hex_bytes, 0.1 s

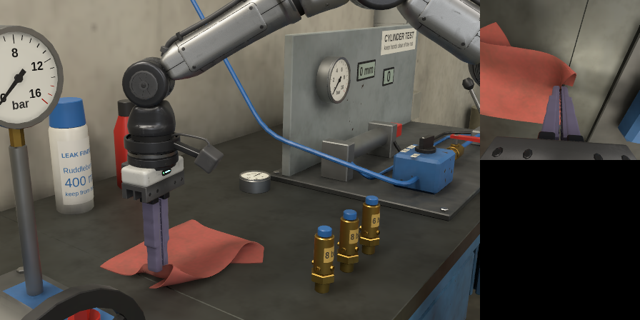R -110 332 657, 0 100 0, -48 0 -87, 2. Camera 361, 0 28 96, 100 0 0

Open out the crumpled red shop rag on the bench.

7937EC7C08008017CBFFF
